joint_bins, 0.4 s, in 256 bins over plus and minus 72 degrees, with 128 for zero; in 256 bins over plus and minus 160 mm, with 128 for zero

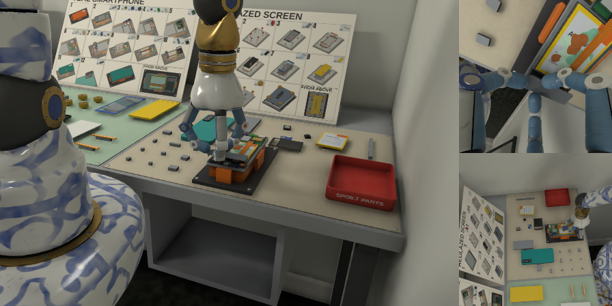R joints -26 5 -48 136 5 40 53, 334 -105 51, 0 -1 -100, 20 -98 1, 21, tips 0 -20 132, 16 9 132, -16 8 133. Torso joints 433. Base. Camera -152 -419 324, 78 46 -42, 52 -85 3

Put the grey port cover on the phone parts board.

129 128 128 127 128 129 124 35 128 128 128 128 128 128 128 128 128 128 128 128 128
